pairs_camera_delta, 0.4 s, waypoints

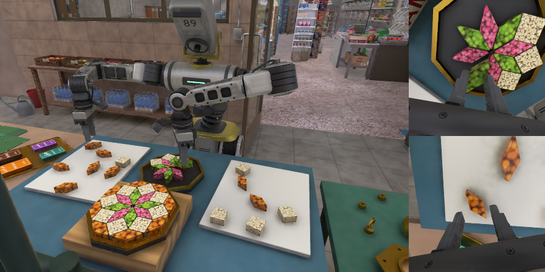R -459 -2 1007, 0 90 44, 5 44 -89, 43. L -71 76 843, 0 90 44, -25 -43 87, 26. Base. Camera 518, 0 -90 -44

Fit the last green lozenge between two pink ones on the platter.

R: position x=+2 y=+10 z=+4 rotation rx=+0.0 ry=+0.0 rz=+0.1 | L: position x=-1 y=+11 z=+5 rotation rx=+0.0 ry=-0.4 rz=-0.1 grip=-3 | base forward=+0 left=+0 turn_left=+0.0
